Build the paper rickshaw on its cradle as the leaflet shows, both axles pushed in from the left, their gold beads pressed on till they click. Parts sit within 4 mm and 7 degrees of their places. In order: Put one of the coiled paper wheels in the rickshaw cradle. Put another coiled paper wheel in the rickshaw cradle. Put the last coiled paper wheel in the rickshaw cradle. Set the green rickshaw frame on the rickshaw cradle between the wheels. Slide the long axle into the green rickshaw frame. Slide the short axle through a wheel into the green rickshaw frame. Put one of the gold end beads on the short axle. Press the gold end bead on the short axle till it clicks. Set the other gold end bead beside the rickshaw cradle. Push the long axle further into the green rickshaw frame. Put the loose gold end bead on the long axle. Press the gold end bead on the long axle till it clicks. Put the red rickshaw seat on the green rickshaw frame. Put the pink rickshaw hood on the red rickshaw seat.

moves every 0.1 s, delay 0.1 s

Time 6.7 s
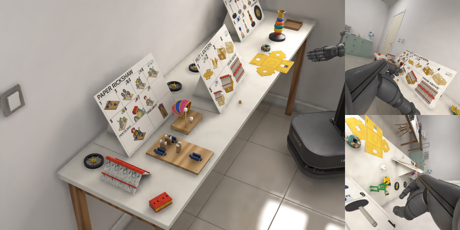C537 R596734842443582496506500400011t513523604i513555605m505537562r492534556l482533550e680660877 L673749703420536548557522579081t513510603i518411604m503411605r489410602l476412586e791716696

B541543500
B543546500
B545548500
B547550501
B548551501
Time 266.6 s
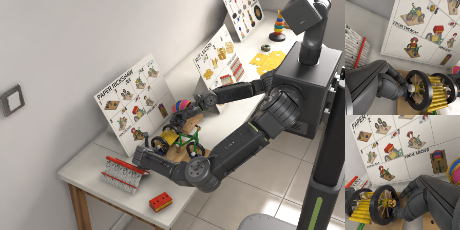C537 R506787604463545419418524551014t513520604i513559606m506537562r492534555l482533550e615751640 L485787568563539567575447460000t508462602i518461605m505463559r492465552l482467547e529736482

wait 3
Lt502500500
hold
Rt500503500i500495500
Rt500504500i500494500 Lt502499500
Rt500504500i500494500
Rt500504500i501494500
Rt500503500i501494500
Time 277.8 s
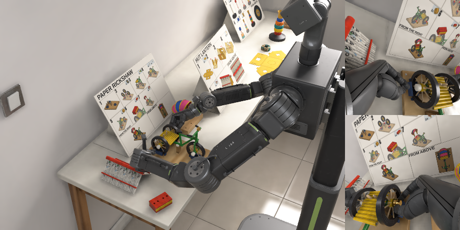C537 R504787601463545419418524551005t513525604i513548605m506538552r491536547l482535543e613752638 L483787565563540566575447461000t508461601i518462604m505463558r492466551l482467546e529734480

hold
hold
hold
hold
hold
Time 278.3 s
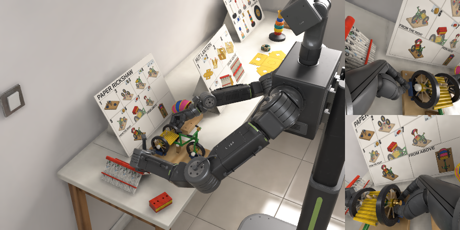C537 R504787601463545419418524551005t514525604i513548605m506538552r491536547l482535543e613752638 L483787565563540566575447461000t508461601i518462604m505463558r492466551l482467546e529734480

hold
R501499499
R500499498
R499499498
hold
hold
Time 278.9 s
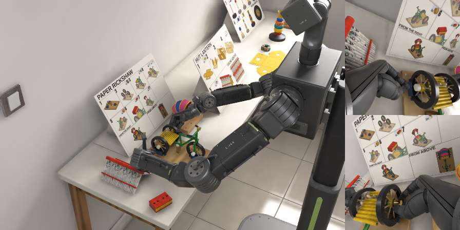C537 R504787600463545419418524551005t514526604i513548605m506538552r491536547l482535543e613752637 L483787565563540566575447461000t508461601i518462604m505463558r492466551l482467546e529734480

R501499499
hold
hold
hold
R502499500t500508498i501493498
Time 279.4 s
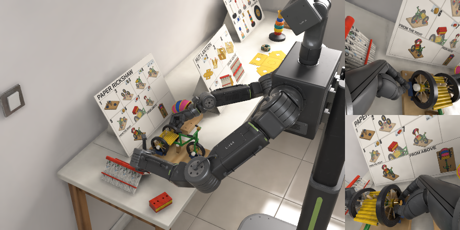C537 R504787600463545419418524551005t514526604i513548605m506538552r491536547l482535543e613752637 L483787565563540566575447461000t508461601i518462604m505463558r492466551l482467546e529734480

R502499501t500502500i500498500
Rt500499500i500501500
Rt500498500
Ri500502499
Rt501498500
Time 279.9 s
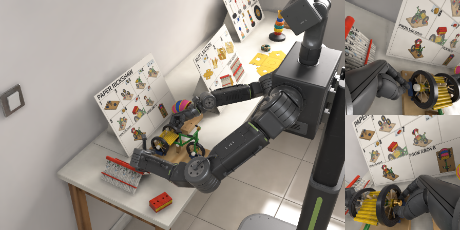C537 R504787600463545419418524551008t513524604i513550606m506538552r491536547l482535543e613752637 L483787565563540566575447461000t508461601i518462604m505463558r492466551l482467546e529734480

Rt500494500i499509500m500500502r500500501l500500501
R502499501t500493500i500510500m500497504r500497503l501498502
R505498505t499495500i500508500m500499504r500498505l500499504
R508496510t499499500i500504500m499499506r500499503l500499503
R509495513m499500505r500500502
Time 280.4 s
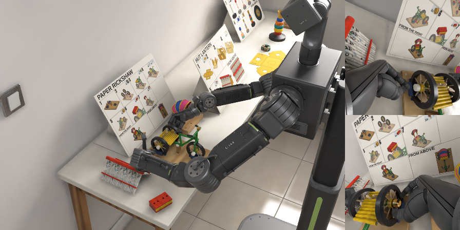C537 R504787601463545419418524551018t513517604i513560605m506536556r492534551l482533546e614752638 L483787565563540566575447461000t508461601i518462604m505463558r492466551l482467546e529734480

R508495512m500500505r500501503l500500501
R506497508m500500502l500500501
Rm500500502l500500501
Rr500500502l500500501
Rl501500501
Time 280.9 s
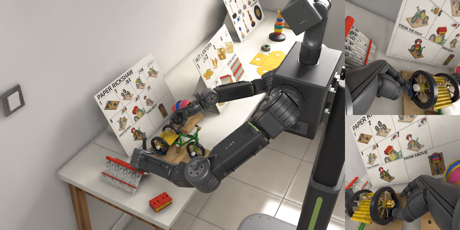C537 R507786605463545419418524551018t513518604i513561605m505536562r492535554l481533548e616751641 L483787565563540566575447461000t508461601i518462604m505463558r492466551l482467546e529734480

Rl501500501
R501499500m500501500r500499501l500500501
Rl500500501
Rl500500501
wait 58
Lt502499500
Lt502504501i500490503m500501504
Lt501523505i501475505m499498521r500500501
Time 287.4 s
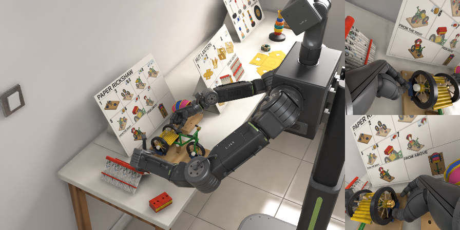C537 R507786605463545419418524551018t513518604i513561605m505537562r492534556l482533549e616751641 L483787565563540566575447461000t508461601i518461604m505464558r492466551l482467546e529734480

Lt500535504i504458502m499481540r500500502l500500501
Lt502544500i504459498m500452542r500501504l500501502
Lt502533497l500501503
Li501487497m501469508
Lt501508498i500492497m501484499
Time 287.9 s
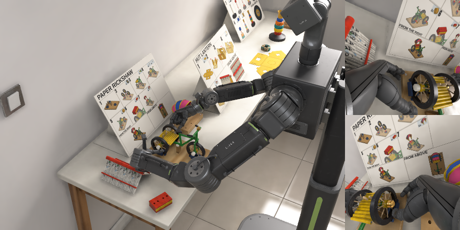C537 R507786605463545419418524551018t513518604i513561605m505537562r492534556l482533549e616751641 L483787565563540566575447461075t511507604i521417606m505421606r492467555l482468549e529734480

Lt501502499l500500501
Li499495498
Lt501500500m500498500
Lt501499501i499497499
Lt501499501
Lt501500500i500497499
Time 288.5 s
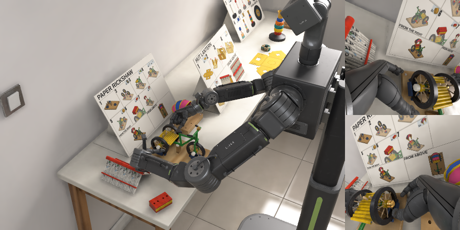C537 R507786605463545419418524551018t513518604i513561605m505537562r492534556l482533549e616751641 L483787565563540566575447461081t512511603i520413605m505410605r492467555l482468550e529734480

L501495497500502502500t500491501i500504500m500506500
L502484491500506506500m500511500
L502475484500511510500t500492501i500504500m500506500
L502470477500514512500t500496500i500500499m500506500
L501470472500515514500i500498498
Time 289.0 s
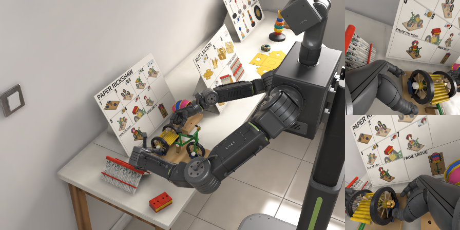C537 R507786605463545419418524551018t513518604i513561605m505537562r492534556l482533549e616751641 L484782561565546561576453454070t512502604i519420607m505419605r492467555l482468550e529731475

L501473468500515515500t500499500i500497498
L501477464499514515500t500495501i500495499m500502501
L501481460499513515500t500500501i501493498m500500501
L501485457499513516500t500501500i501497498
L501490455499512517500i500500499
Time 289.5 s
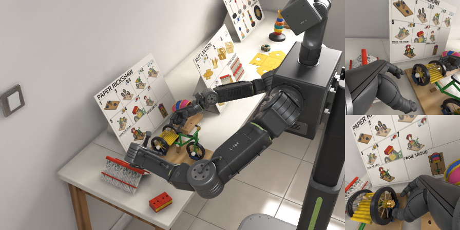C537 R507786605463545419418524551018t513518604i513561605m505537562r492534556l482533549e616751641 L484771544563563546573471439067t513499605i520417606m505422606r492467555l482468550e531723463

L502495453499512517500i500500499m500500499
L503501452498511517500i500498498
L505506452497510518500i500497498
L507512454496508518500t500499500i500493498m500501500e515478475
L510517457495507518500t500493500i500495498m500503500l501500499
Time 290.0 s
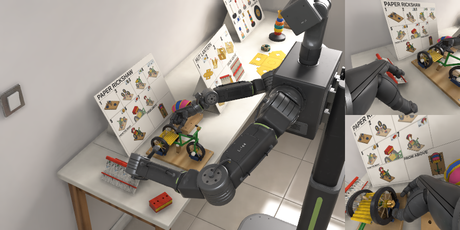C537 R507786605463545419418524551018t513518604i513561605m505537562r492534556l482533549e616751641 L484771524552578534568487428066t512500604i519421607m505421605r492467555l482468550e537716452

L513523461495506518500t500489500i500498499m500505500r500500498l501500498
L515525468495505517500t501488500i500501500m500505500
L515524477495504514500t500505500i501500499m500497500r500500501l500500501
L512518485496503510500i501500499l500500501
Li501497498
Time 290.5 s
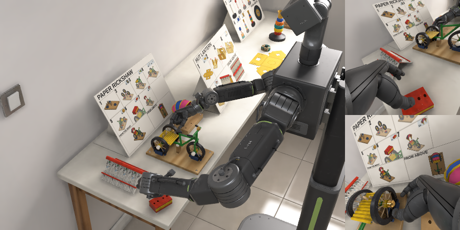C537 R507786605463545419418524551018t513518604i513561605m505537562r492534556l482533549e616751641 L489782507531592524563499423053t513490605i519423608m505426605r492467554l483468549e544707443

Li500498498l500500501
hold
hold
hold
hold
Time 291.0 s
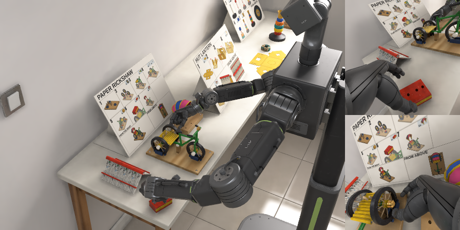C537 R507786605463545419418524551018t513518604i513561605m505537562r492534556l482533549e616751641 L490785505527594522562500422065t512499605i520422606m505421605r492467556l482468550e545706443

hold
L502499501
hold
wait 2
L502508501
L504516501499500501500
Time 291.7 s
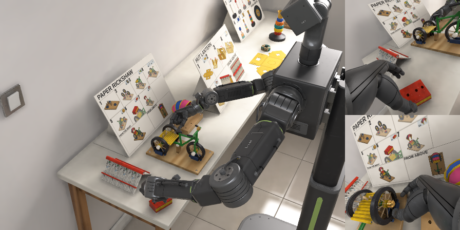C537 R507786605463545419418524551018t513518604i513561605m505537562r492534556l482533549e616751641 L490785506527594522562500422065t512499605i520422606m505421605r492467556l482468550e545706443

L505522502
L505522503
L504518503
L504514502
hold
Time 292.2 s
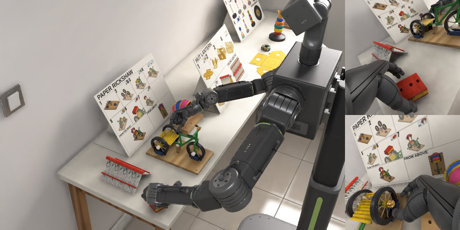C537 R507786605463545419418524551018t513518604i513561605m505537562r492534556l482533549e616751641 L492794507527594521562500422065t512499605i520422606m505421605r492467556l482468550e545713445

hold
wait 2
Lt500495500i500504500m500506500
L501500501t500489500i500509500m500511500
Lt500489500i500510500m500512500
Lt500489500i500510500m500512500
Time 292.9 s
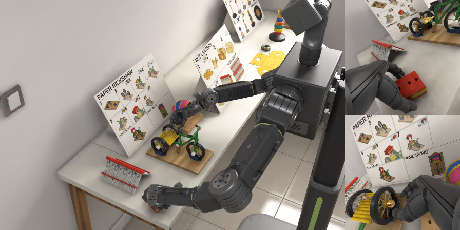C537 R507786605463545419418524551018t513518604i513561605m505537562r492534556l482533549e616751641 L492796507527594521562500422052t512493605i520428606m505429605r492467556l482468550e545714445

Lt500495500i500509500m500505500
Lt500502500i500505500m500499500
Lt500497499i500500499m500501499r500500499l500500499
Lt501491499i500500499m500503499r500500498l500500498
Lm500504499r500500497l501500498
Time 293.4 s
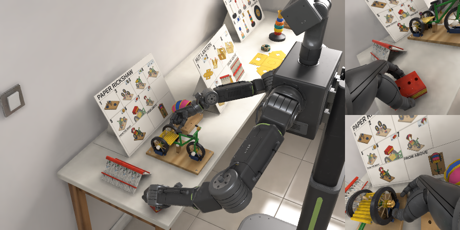C537 R507786605463545419418524551018t513518604i513561605m505537562r492534556l482533549e616751641 L492796507527594521562500422045t512491604i520434605m505433605r492467555l482468550e545714445

Li500504500m500505500l501500498
Lr500500497l501500498
Ll500500498
Lm500505499r500500498l500500498
hold
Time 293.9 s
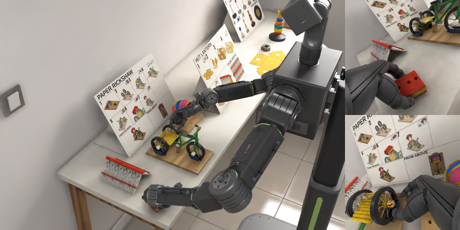C537 R507786605463545419418524551018t513518604i513561605m505537562r492534556l482533549e616751641 L492796507527594521562500422043t513489604i520434605m506434606r492467551l483468546e545714445

Lr500499498l500499498
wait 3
Lr499499499l500499499
hold
hold
L502496500
L502493500
L501485502500499501500
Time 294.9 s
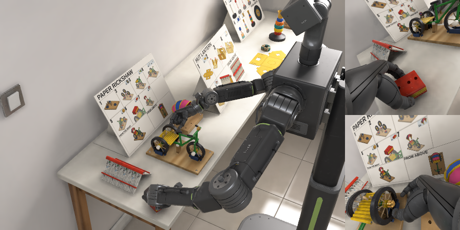C537 R507786605463545419418524551018t513518604i513561605m505537562r492534556l482533549e616751641 L492795507527594521562500422043t513489604i520434605m506434605r491465548l482466544e545713444

L500479508499498501500
L499478524498494504500
L499480541497491506500
L499476553498489507500
L500471558499489507500
